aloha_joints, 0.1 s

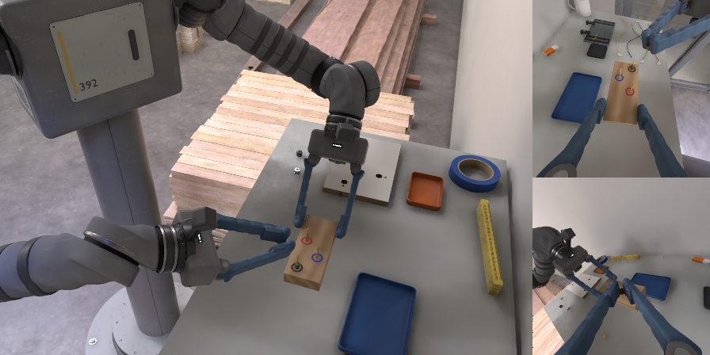R joints 54 33 -52 98 -98 50 -33, 604 32 202, 27 91 -31, 91 -35 -22, 6. L joints 41 43 -31 112 -135 92 -40, 569 150 136, 37 -57 -73, -84 -54 0, 59. Camera 960 -283 739, -59 47 -65, 62 79 0
[0.716, 0.751, -0.547, 1.954, -2.357, 1.600, -0.691, 0.47, 0.936, 0.585, -0.905, 1.716, -1.713, 0.871, -0.584, 0.05]

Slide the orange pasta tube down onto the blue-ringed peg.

[0.754, 0.737, -0.560, 1.947, -2.351, 1.620, -0.696, 0.39, 0.879, 0.468, -0.808, 1.557, -1.475, 0.911, -1.019, 0.03]
